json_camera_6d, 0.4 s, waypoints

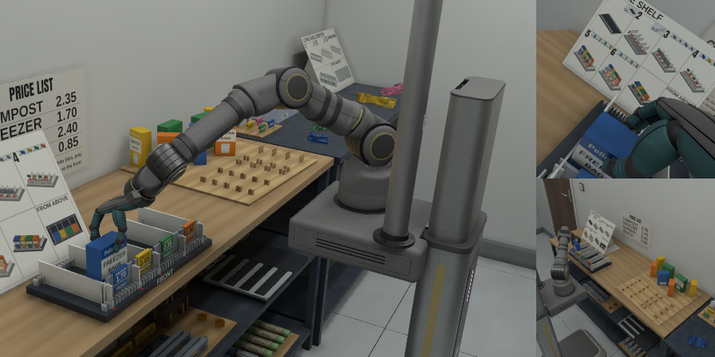R -326 132 1330, -17 98 14, -88 -21 42, 34, tips 13 15 104, 17 62 106, 3 63 105. Base. Camera 757, 6 -93 -36
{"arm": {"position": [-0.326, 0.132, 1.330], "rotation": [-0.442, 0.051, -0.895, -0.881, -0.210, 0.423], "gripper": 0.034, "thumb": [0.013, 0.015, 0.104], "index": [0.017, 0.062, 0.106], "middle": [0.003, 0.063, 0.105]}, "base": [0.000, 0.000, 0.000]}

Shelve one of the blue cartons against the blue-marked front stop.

{"arm": {"position": [-0.326, 0.132, 1.330], "rotation": [-0.443, 0.052, -0.895, -0.881, -0.210, 0.424], "gripper": 0.048, "thumb": [0.013, 0.008, 0.105], "index": [0.018, 0.071, 0.106], "middle": [0.003, 0.070, 0.105]}, "base": [0.000, 0.000, 0.000]}
